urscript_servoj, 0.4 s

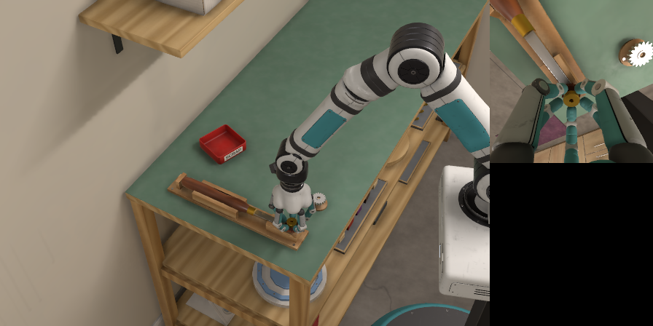R joints 3 33 117 0 30 -167, 522 -26 71, 0 0 -100, -96 28 0, 30, tips 0 -24 147, 22 -8 147, 14 18 147, -13 19 146, -22 -7 146. Torso joints 760. Base. Camera 374 995 1393, 17 -66 -73, -98 -20 -5
servoj([0.0586, 0.5737, 2.0383, 0.0021, 0.5311, -2.9144])
rq_move(206)
set_thumb([0.000, -0.024, 0.147])
set_index([0.022, -0.008, 0.147])
set_middle([0.014, 0.018, 0.147])
set_ring([-0.013, 0.019, 0.146])
set_little([-0.022, -0.007, 0.146])
set_torso([0.760])
set_base([0.000, 0.000, 0.0000])

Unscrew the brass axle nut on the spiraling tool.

servoj([0.0605, 0.5735, 2.0375, 0.0061, 0.5318, -2.1900])
rq_move(205)
set_thumb([0.000, -0.023, 0.147])
set_index([0.023, -0.008, 0.147])
set_middle([0.014, 0.019, 0.147])
